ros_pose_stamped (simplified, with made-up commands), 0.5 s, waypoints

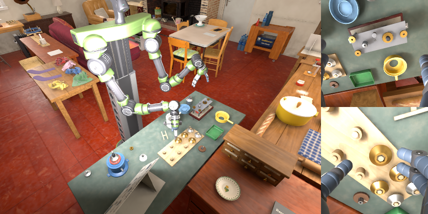R 506 16 884, -1 -1 -100, -76 65 0, 62, tips 0 -40 145, 12 39 146, -12 39 146. L 385 481 1067, 0 0 -100, 34 94 0, 126, tips 0 75 145, 12 -74 147, -12 -74 147. Base. Camera 1036 -610 1875, -55 51 -66, 70 72 -3
right_pose: {position: {x: 0.5061, y: 0.0163, z: 0.8843}, orientation: {x: 0.417, y: -0.909, z: 0.002, w: 0.004}}
right_gripper: {position: 0.0623}
right_thumb: {thumb_x: 0.0000, thumb_y: -0.0405, thumb_z: 0.1453}
right_index: {index_x: 0.0115, index_y: 0.0391, index_z: 0.1462}
right_middle: {middle_x: -0.0115, middle_y: 0.0388, middle_z: 0.1461}
left_pose: {position: {x: 0.3851, y: 0.4810, z: 1.0667}, orientation: {x: 0.174, y: 0.985, z: 0.000, w: 0.001}}
left_gripper: {position: 0.1261}
left_thumb: {thumb_x: 0.0000, thumb_y: 0.0752, thumb_z: 0.1454}
left_index: {index_x: 0.0115, index_y: -0.0741, index_z: 0.1465}
left_middle: {middle_x: -0.0115, middle_y: -0.0741, middle_z: 0.1465}
base: {forward: 0.0000, left: 0.0000, turn_left: 0.000}

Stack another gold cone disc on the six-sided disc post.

right_pose: {position: {x: 0.5180, y: 0.0508, z: 0.8390}, orientation: {x: 0.467, y: -0.884, z: -0.002, w: 0.003}}
right_gripper: {position: 0.0627}
right_thumb: {thumb_x: 0.0000, thumb_y: -0.0399, thumb_z: 0.1453}
right_index: {index_x: 0.0115, index_y: 0.0394, index_z: 0.1462}
right_middle: {middle_x: -0.0115, middle_y: 0.0384, middle_z: 0.1461}
left_pose: {position: {x: 0.3850, y: 0.4811, z: 1.0666}, orientation: {x: 0.174, y: 0.985, z: 0.001, w: 0.001}}
base: {forward: -0.0001, left: 0.0001, turn_left: 0.000}
